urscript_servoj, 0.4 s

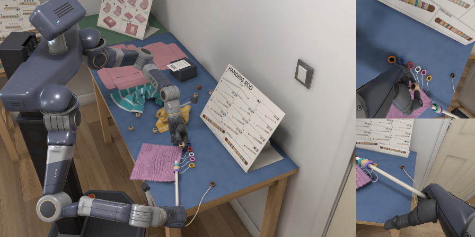R joints 89 41 -82 84 79 -63 -24, 461 -312 777, -4 42 -91, 97 23 6, 36, tips 60 -13 115, 21 42 62, 5 33 87, -10 37 59, -15 24 69. L joints 47 63 -101 98 72 -49 133, 466 4 839, 5 -94 -33, -28 -33 90, 9, tips 18 -30 106, 18 -63 108, 6 -45 65, -10 -42 58, -22 -41 52. Torso joints 542. Base. Camera 560 -1169 1953, -7 77 -63, 100 7 -2
servoj([1.5540, 0.7109, -1.4294, 1.4673, 1.3820, -1.0925, -0.4257]) # right
rq_move(160) # right
set_thumb([0.060, -0.013, 0.115]) # right
set_index([0.021, 0.042, 0.062]) # right
set_middle([0.005, 0.033, 0.087]) # right
set_ring([-0.010, 0.037, 0.059]) # right
set_little([-0.015, 0.024, 0.069]) # right
servoj([0.8117, 1.0927, -1.7566, 1.7059, 1.2544, -0.8572, 2.3236]) # left
rq_move(230) # left
set_thumb([0.018, -0.030, 0.106]) # left
set_index([0.018, -0.063, 0.108]) # left
set_middle([0.006, -0.045, 0.065]) # left
set_ring([-0.010, -0.042, 0.058]) # left
set_little([-0.022, -0.041, 0.052]) # left
set_torso([0.542])
set_base([0.000, 0.000, 0.0000])

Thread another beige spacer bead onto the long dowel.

servoj([1.5536, 0.7089, -1.4298, 1.4634, 1.3827, -1.0908, -0.4297]) # right
set_thumb([0.060, -0.013, 0.116]) # right
set_middle([0.005, 0.033, 0.088]) # right
set_ring([-0.011, 0.040, 0.057]) # right
set_little([-0.013, 0.024, 0.068]) # right
servoj([0.7598, 0.9089, -1.7567, 1.6802, 1.1998, -0.6770, 2.3599]) # left
rq_move(255) # left
set_thumb([0.017, -0.033, 0.105]) # left
set_index([0.019, -0.058, 0.106]) # left
set_middle([0.006, -0.045, 0.064]) # left
set_ring([-0.011, -0.042, 0.058]) # left
set_little([-0.021, -0.041, 0.052]) # left
set_torso([0.543])
set_base([0.000, 0.000, -0.0003])
